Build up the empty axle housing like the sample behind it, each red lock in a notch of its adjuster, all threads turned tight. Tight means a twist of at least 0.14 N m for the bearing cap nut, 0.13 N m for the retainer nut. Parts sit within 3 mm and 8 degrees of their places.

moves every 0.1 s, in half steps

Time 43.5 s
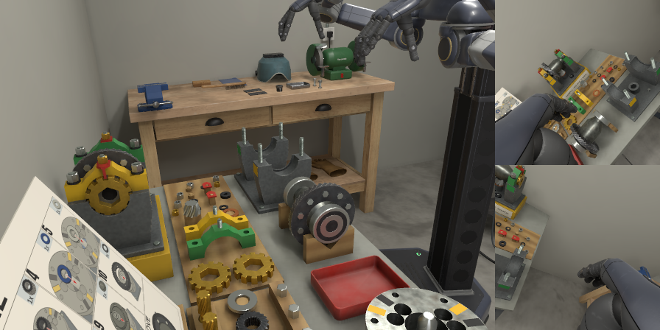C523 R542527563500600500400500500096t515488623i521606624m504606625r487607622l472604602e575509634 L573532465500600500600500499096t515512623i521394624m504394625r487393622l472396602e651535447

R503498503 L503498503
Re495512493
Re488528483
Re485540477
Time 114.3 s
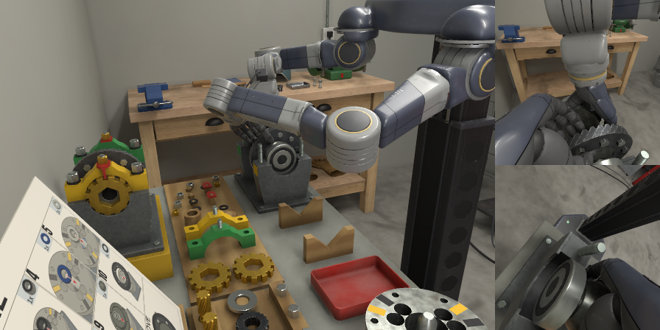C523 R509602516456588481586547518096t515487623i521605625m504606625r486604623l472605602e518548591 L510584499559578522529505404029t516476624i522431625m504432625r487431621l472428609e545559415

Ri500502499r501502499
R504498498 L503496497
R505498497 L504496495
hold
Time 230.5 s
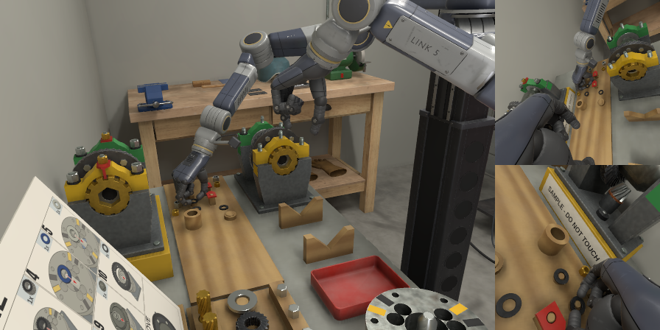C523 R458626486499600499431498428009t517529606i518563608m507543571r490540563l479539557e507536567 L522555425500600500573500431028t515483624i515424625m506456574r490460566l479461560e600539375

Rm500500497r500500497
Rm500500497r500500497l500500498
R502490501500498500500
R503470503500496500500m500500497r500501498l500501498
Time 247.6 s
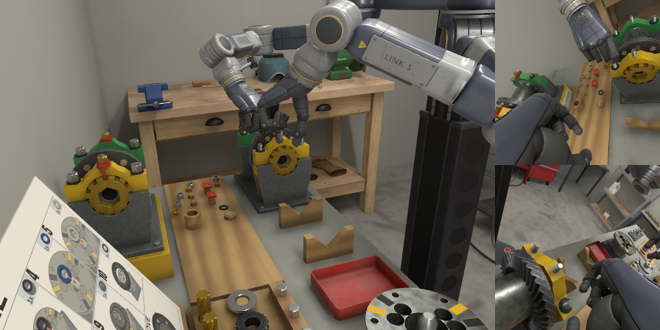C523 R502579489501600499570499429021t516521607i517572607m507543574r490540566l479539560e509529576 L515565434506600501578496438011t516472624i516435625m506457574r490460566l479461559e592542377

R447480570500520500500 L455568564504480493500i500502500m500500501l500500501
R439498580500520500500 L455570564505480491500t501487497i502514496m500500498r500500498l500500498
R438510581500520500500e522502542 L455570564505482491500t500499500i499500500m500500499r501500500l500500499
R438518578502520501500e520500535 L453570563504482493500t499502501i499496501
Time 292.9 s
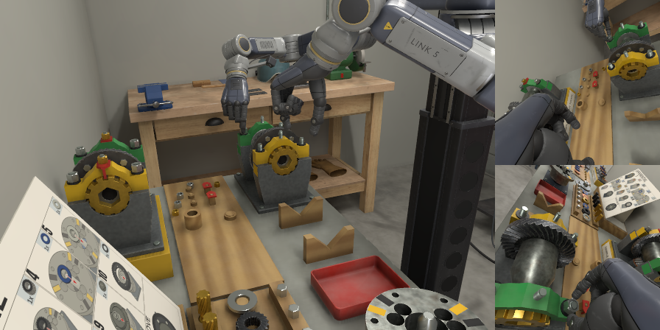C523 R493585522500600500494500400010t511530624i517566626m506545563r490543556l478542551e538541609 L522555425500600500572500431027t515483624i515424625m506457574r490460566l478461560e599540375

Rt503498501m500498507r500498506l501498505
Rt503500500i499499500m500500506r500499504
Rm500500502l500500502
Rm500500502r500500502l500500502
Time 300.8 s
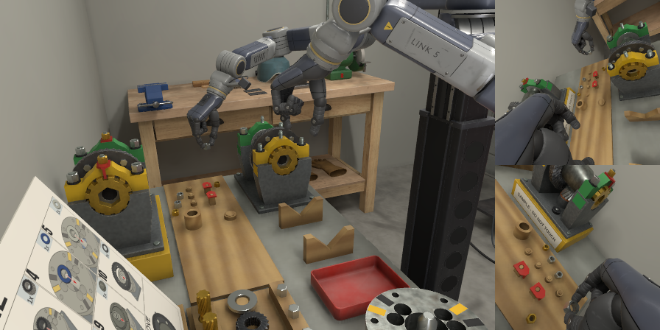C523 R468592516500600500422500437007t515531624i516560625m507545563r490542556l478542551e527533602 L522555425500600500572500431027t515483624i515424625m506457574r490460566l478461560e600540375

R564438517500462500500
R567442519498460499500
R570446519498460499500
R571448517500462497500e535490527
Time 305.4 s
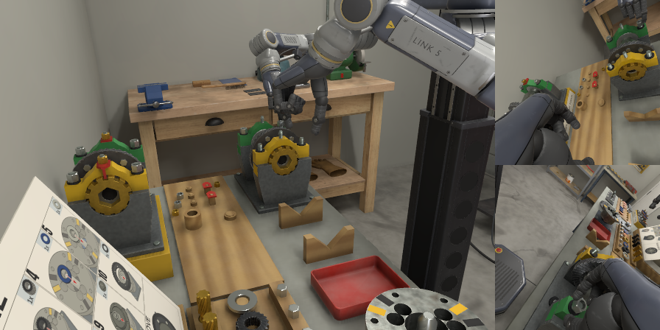C523 R523582534501600500532500405012t515528624i516567626m506544574r490540566l478539559e557542618 L523554425500600500572500431027t515483624i515424625m506457574r490460566l478461560e600540375

R457502477
R475502461i499495499
R517500470i500494499
R549498497i500499500
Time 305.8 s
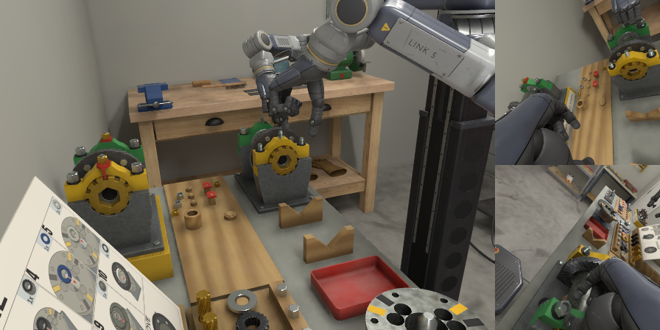C523 R520583527500600500531500405012t513527624i515565625m506544574r490540566l478539559e549542615 L521555425500600500572500431027t515483624i515424625m506457574r490460566l478461560e599540375

R548498524e546500520
R524498540e544496519
R487498531t503504500
R453500503t501501500
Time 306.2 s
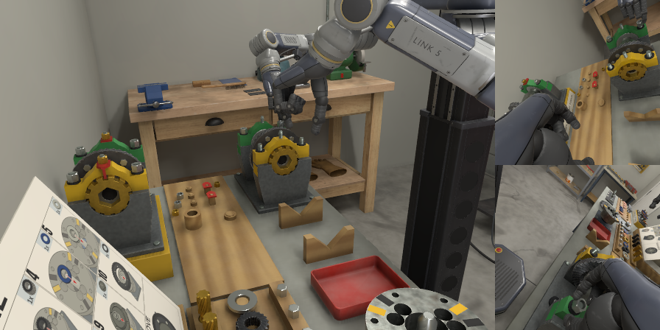C523 R523583534501600500532500405012t516528624i516567626m506544574r490540566l478539559e557542618 L523554425500600500572500431027t515483624i515424625m506457574r490460566l478461560e600540375

R455502476
R477502462t499500500
R519500471i499495499e487494497
R551498498i499499500
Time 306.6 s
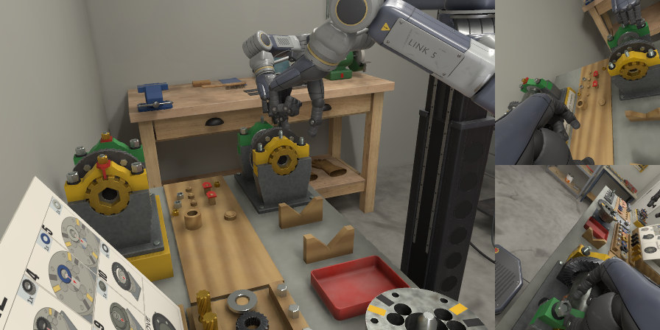C523 R520583527500600500531500405012t512527624i515565625m506544574r490540566l478539559e549542615 L521555425500600500572500431027t515483624i515424625m506457574r490460566l478461560e599540375

R548498524
R524498540t505503500
R486498530t504504500
R453500503t501501500
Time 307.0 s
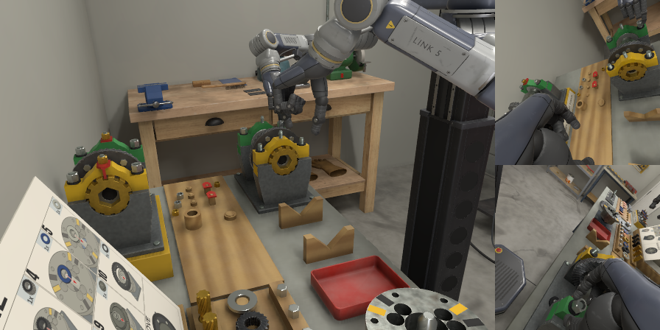C523 R524583534500600500531500405012t515528625i515566626m506544574r490540566l478539559e557542618 L523554425500600500572500431027t515483624i515424625m506457574r490460566l478461560e600540375

R457502477i500499500e448494481
R477502462i500495499e456490484
R519500471i501495499
R551498498i500499500
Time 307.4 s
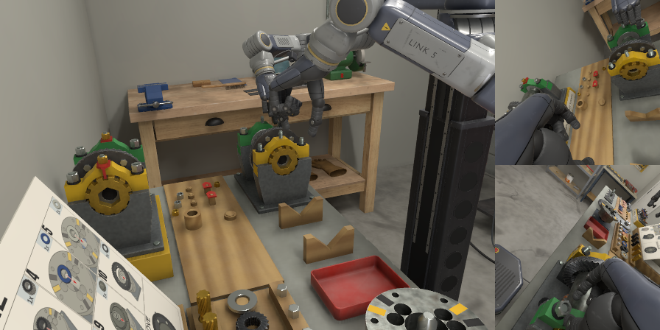C523 R520583527500600500531500405012t512527625i515565625m506544574r490540566l478539559e549541615 L521555425500600500572500431027t515483624i515424625m506457574r490460566l478461560e599540375

R548498524
R524498540
R484498531t503504499
R453500503t501501500e470490493
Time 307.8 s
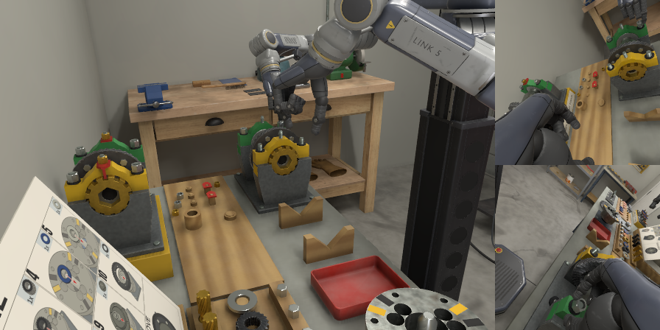C523 R524583534500600500531500405011t515528624i515565626m506544574r490540566l478539559e557543618 L523554425500600500572500431027t515483624i515424625m506457574r490460566l478461560e600540375

R455502476
R477502462
R519500471i500495499
R551498498i500499500
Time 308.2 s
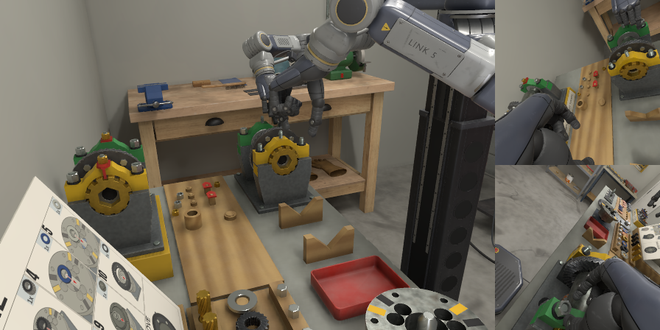C523 R520583527500600500531500405013t513527625i515565626m506544574r490540566l478539559e549542615 L521555425500600500572500431027t515483624i515424625m506457574r490460566l478461560e599540375

R548498524
R524498540e543500514
R486498530t502504499i500500499e512496505
R453500503e469494490
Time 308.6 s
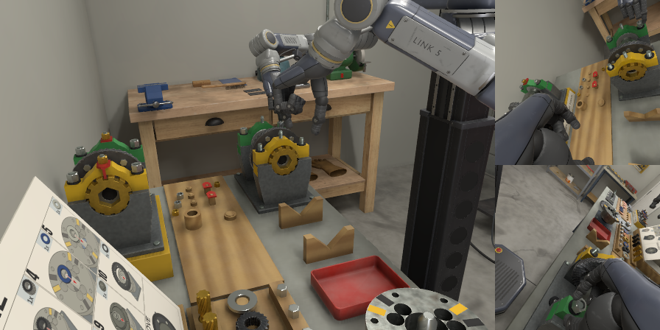C523 R524583534500600500531500405011t515528625i515565626m506544574r490540566l478539559e557542618 L523554425500600500572500431027t515483624i515424625m506457574r490460566l478461560e600540375

R457502477e450494482
R477502462t499499500
R519500471t500499500i500495499
R551498498i500499500
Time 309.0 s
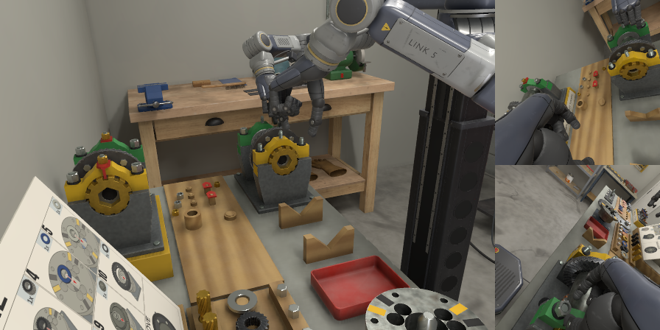C523 R520583527500600500531500405013t513527624i515565625m506544574r490540566l478539559e549542615 L521555425500600500572500431027t515483624i515424625m506457574r490460566l478461560e599540375

R548498524
R524498540t505504500e544496519
R484498531
R453500503
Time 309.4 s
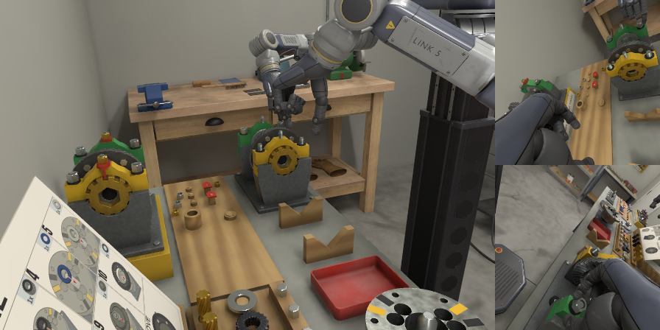C523 R523583534501600500532500405012t516528624i516567626m506544574r490540566l478539559e557541618 L523554425500600500572500431027t515483624i515424625m506457574r490460566l478461560e600540375

R457502477t499500500
R477502462t499500500i499495499
R517500470i500494499
R549498497i500498500e524496512
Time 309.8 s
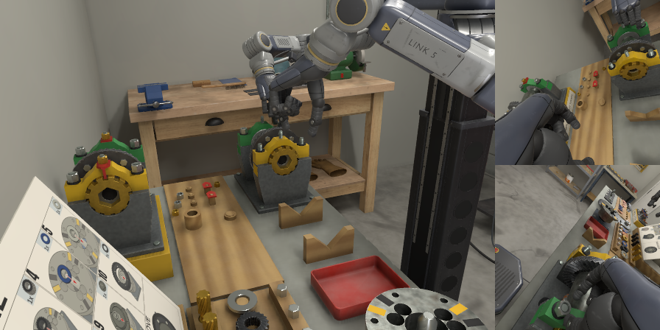C523 R520584527500600500531500405012t512527625i515565625m506544574r490540566l478539559e549542615 L521555425500600500572500431027t515483624i515424625m506457574r490460566l478461560e599540375

R549498525i500500501
R524498540t506503500i500501500
R486498530
R453500503t501501500
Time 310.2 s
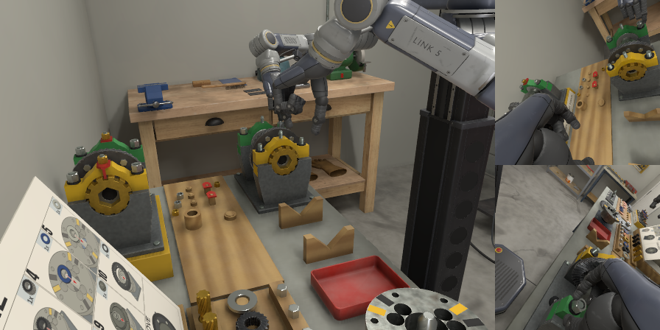C523 R523583534501600500532500405012t516528625i516567626m506544574r490540566l478539559e557542618 L523554425500600500572500431027t515483624i515424625m506457574r490460566l478461560e600540375

R457502477
R477502462
R519500471i499495500e484494494
R551498498i500498500e524492512
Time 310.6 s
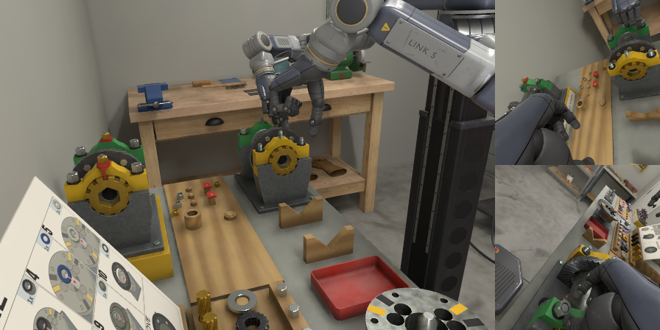C523 R520584527500600500531500405013t513527625i515565626m506544574r490540566l478539559e549542615 L521555425500600500572500431027t515483624i515424625m506457574r490460566l478461560e599540375

R548498524i500499500
R524498540
R486498530t503504499
R453500503t501501500
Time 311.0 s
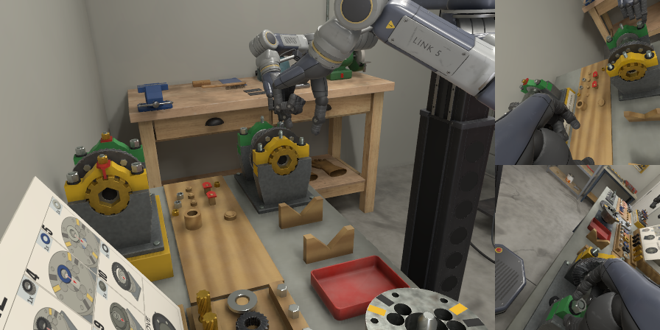C523 R523583533501600500532500405011t516529624i516566626m506544574r490540566l478539559e557542618 L523554425500600500572500431027t515483624i515424625m506457574r490460566l478461560e600540375

R457502477
R477502462t499500500
R517500470e484494494
R551498498e525492513
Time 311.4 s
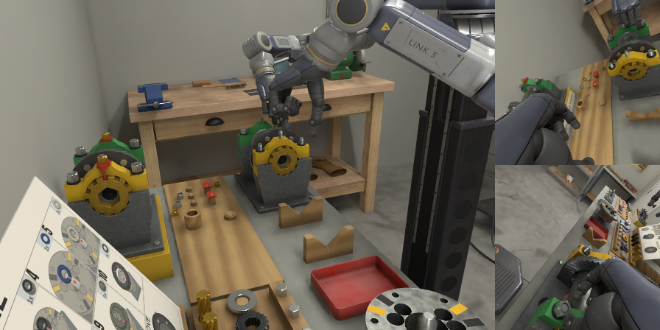C523 R520584527500600500531500405012t512527625i515565626m506544574r490540566l478539559e549541615 L521555425500600500572500431027t515483624i515424625m506457574r490460566l478461560e599540375

R552498519e543500517
R529498524t506503500
R497498516t505505499
R476500501t501502500
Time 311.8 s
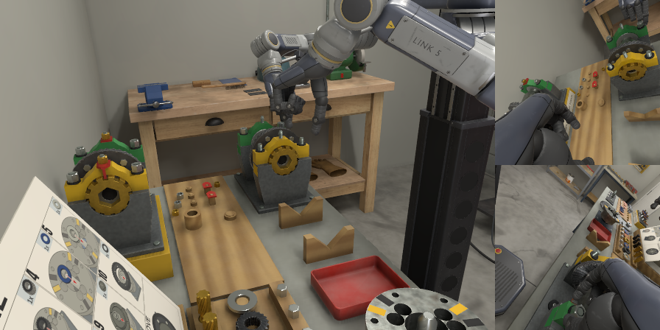C523 R524583531500600500531500405011t516529624i515565626m506544574r490540566l478539559e556542618 L523555425500600500572500431027t515483624i515424625m506457574r490460566l478461560e600540375

R477502494
R488500495t499500500
hold
hold
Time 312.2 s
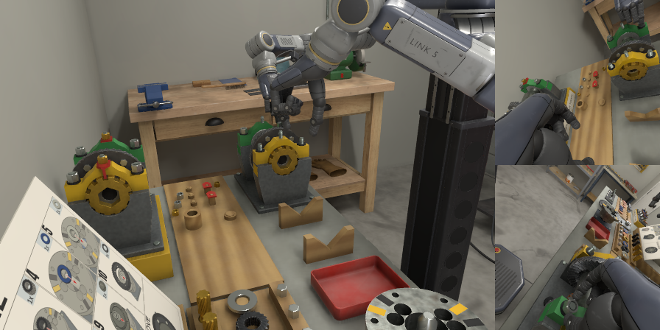C523 R521584530500600500531500405011t515529624i515565626m506544574r490540566l478539559e553542617 L522555425500600500572500431027t515483624i515424625m506457574r490460566l478461560e600540375

hold
R502500501
hold
R500502500
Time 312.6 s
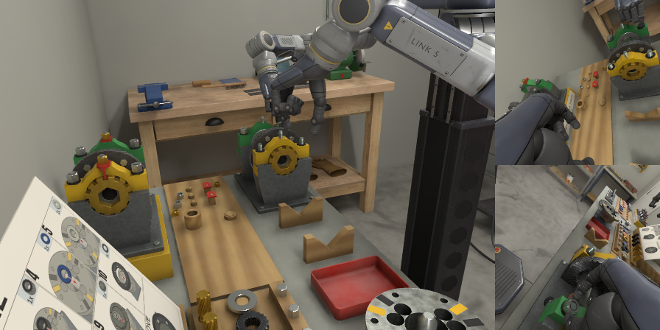C523 R521584530500600500531500405011t515529624i515565626m506544574r490540566l478539559e553542617 L522555425500600500572500431027t515483624i515424625m506457574r490460566l478461560e600540375

R502502501
hold
hold
hold
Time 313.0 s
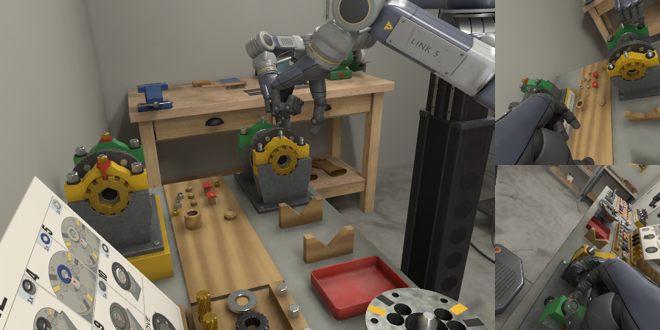C523 R521584531500600500531500405011t515529624i515565626m506544574r490540566l478539559e553542617 L522555425500600500572500431027t515483624i515424625m506457574r490460566l478461560e600540375

R511500515
R515500526
R489498514
R462498492e461492488
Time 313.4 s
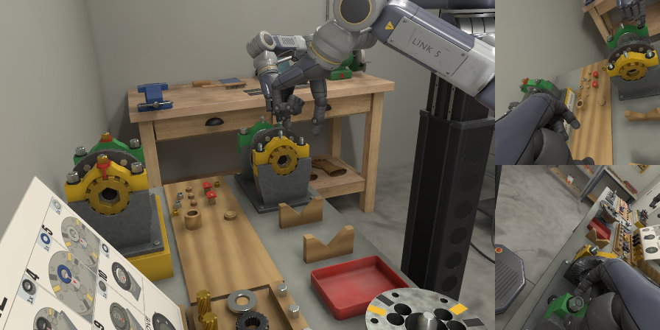C523 R521584533500600500532499405014t515529624i515571626m506544574r490540566l478539559e556542618 L523555425500600500572500431027t515483624i515424625m506457574r490460566l478461560e600540375

R469500472i500494499e452492483
R498502465i500492498e468494489
R534500481i500497499
R552498509i500501500
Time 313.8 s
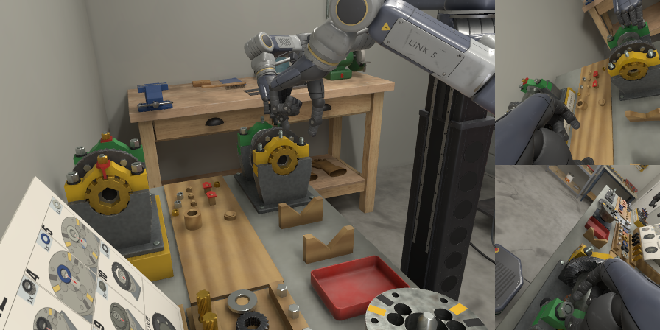C523 R522584528500600500531500405013t511526625i515564625m506544574r490540566l478539559e550541616 L521555425500600500572500431027t515483624i515424625m506457574r490460566l478461560e599540375

R537498533
R506498539t505504500
R469498519t502502500
R449500489e455492486
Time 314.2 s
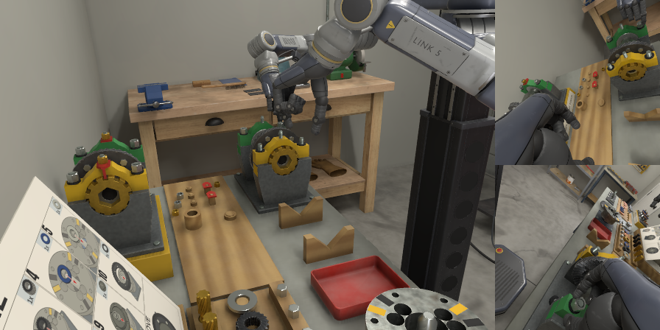C523 R522584533501600499532499405013t516528625i516570626m506544574r490540566l478539559e556542618 L523554425500600500572500431027t515483624i515424625m506457574r490460566l478461560e600540375

R463502467t499500500
R497502463i499493499
R535500483i500497500
R555498512i500499500
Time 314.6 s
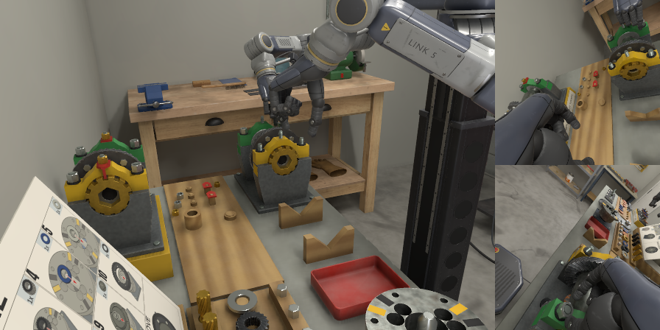C523 R522584528500600500531500405014t510525625i515565626m506544574r490540566l478539559e550542616 L521555425500600500572500431027t515483624i515424625m506457574r490460566l478461560e599540375

R537498533t503501500e546500517
R505498541t506505499e534492515
R468500520
R449500489t500501500
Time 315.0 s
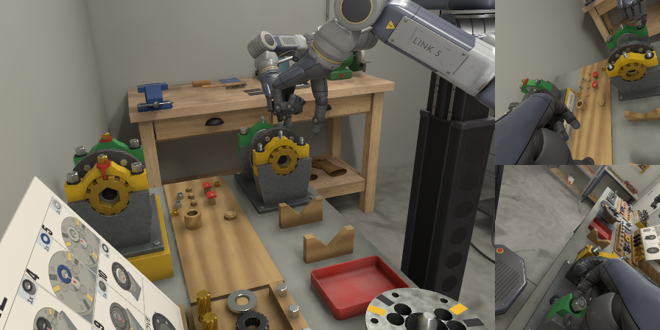C523 R522584533501600500532499405012t516529624i516569626m506544574r490540566l478539559e556541618 L523554425499600500572500431027t515483624i515424625m506457574r490460566l478461560e599540375

R461500465
R495502462t499499500
R535500483
R555498512e538498516
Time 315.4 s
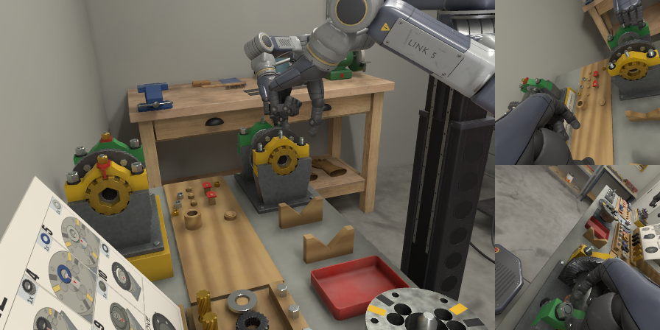C523 R522584528500600500531500405014t511525624i515565625m506544574r490540566l478539559e550542616 L521555425500600500572500431027t515483624i515424625m506457574r490460566l478461560e599540375

R537498533e546498517
R506498539t505505500e534498512
R468500517e491498498
R448500491t501501500e453498482
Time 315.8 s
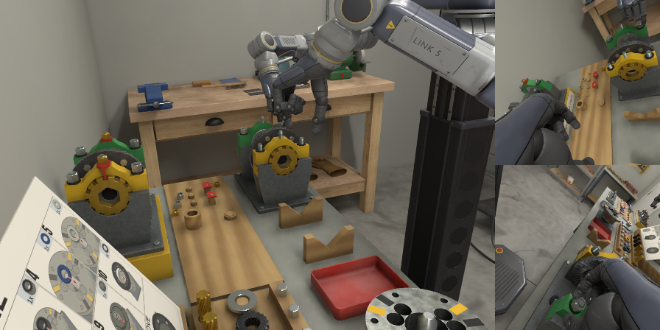C523 R523584534501600500532500405012t515528624i516566626m506544574r490540566l478539559e556541618 L523554425500600500572500431027t515483624i515424625m506457574r490460566l478461560e600540375

R462500468e450500479
R497502463e467498486
R537500484t499500500e504500501
R556496510e537500515
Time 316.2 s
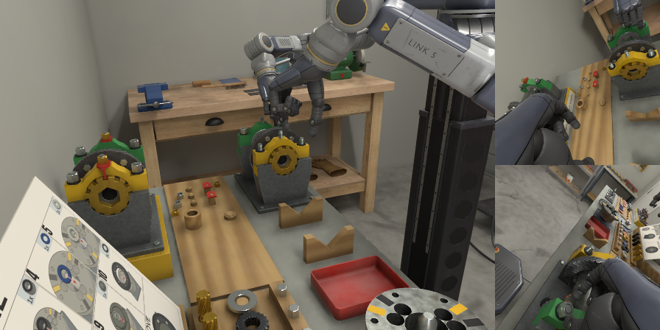C523 R522585528500600500531500405014t511525625i515565625m506544574r490540566l478539559e550541616 L521555425500600500572500431027t515483624i515424625m506457574r490460566l478461560e599540375

R542496522
R515498520t506505500
R485500508t502502500
R471500497500492500500
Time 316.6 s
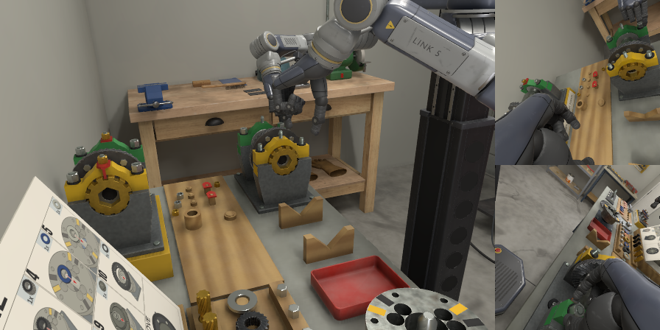C523 R524584531500600500531500405011t515528625i515565625m506544574r490540566l478539559e555542618 L523555425500600500572500431027t515483624i515424625m506457574r490460566l478461560e600540375

R481500495500456500500
R494500498500426500500e420492465
R503498500500446500500
R504498501500480500500
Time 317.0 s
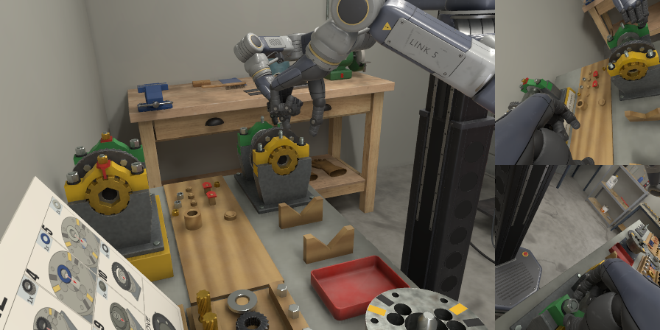C523 R521584530500600500565500424011t515528625i515565625m506544574r490540566l478539559e543541612 L522555425500600500572500431027t515483624i515424625m506457574r490460566l478461560e599540375

hold
hold
hold
hold
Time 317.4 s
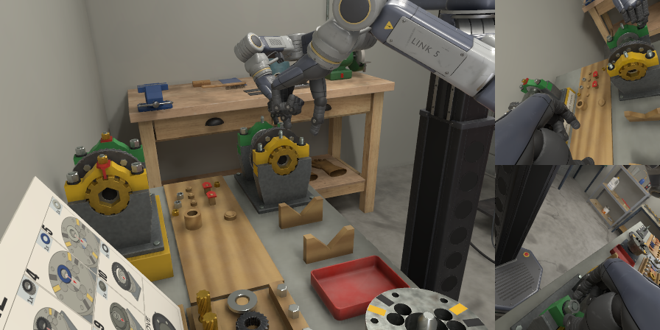C523 R522584531500600500565500424011t515528625i515565625m506544574r490540566l478539559e542541612 L522555425500600500572500431027t515483624i515424625m506457574r490460566l478461560e600540375

R500500500500496500500t500505500i501495500
R502498501500490500500
Rt500506500i500499500
R502500501t500501499i500498499
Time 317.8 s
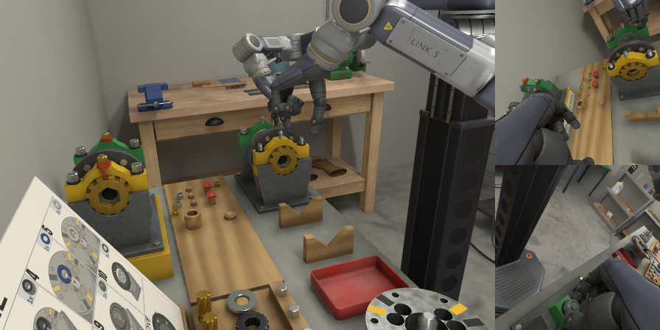C523 R521584531500600500568499427006t516532625i515564626m506544574r490540566l478539559e541541611 L522555425500600500572500431027t515483624i515424625m506457574r490460566l478461560e599540375

Rt501512496i502486496m500500499r500500499l501500499
Rt502523491i504474490m500500497r500500497l501501498
R502498501502502501500t503531486i506467484l501500497
R502498501502504501500i506468485m500500497r500500497l501500497
R502498501500514500500m500500497r500500497l501500498
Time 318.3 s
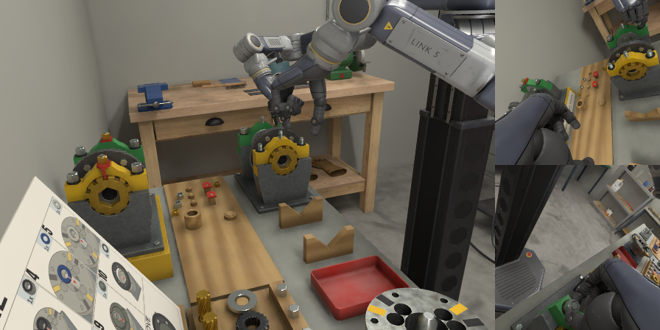C523 R521584530500600500567500426004t515534624i516562625m507544571r490540563l479539556e541541611 L522555425500600500572500431027t515483624i515424625m506457574r490460566l478461560e599540375

R502498501500526500500m500500497r500500497l500500498
R502498501499532502500m500500497r500500497l500500498e532498518
R502498501499536502500
R502498501500536500500t506530486m500500497r500501497l500501498
